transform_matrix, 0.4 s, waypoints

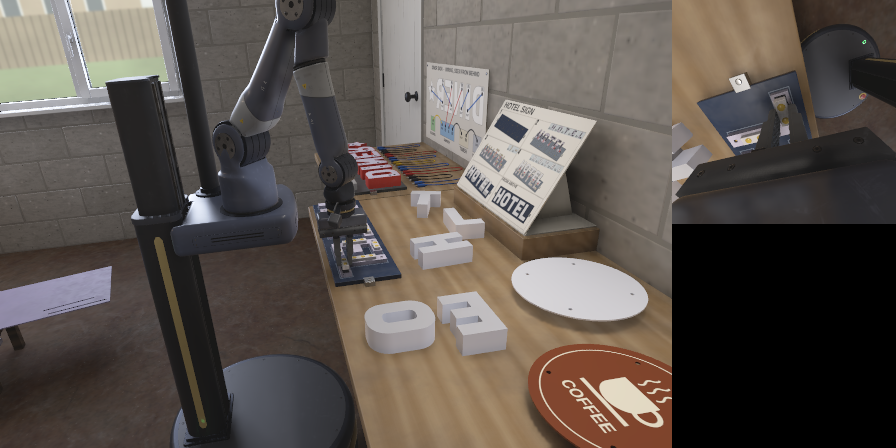R 273 -177 47, 0 1 -100, -100 0 0, 15. Base. Camera 151 -1136 540, 10 92 -38, 99 -14 -7
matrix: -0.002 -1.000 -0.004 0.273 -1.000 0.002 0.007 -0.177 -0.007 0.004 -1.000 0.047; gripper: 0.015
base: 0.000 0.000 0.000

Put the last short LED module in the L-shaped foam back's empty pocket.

matrix: -0.003 -1.000 -0.001 0.273 -1.000 0.003 0.006 -0.177 -0.006 0.001 -1.000 0.043; gripper: 0.008
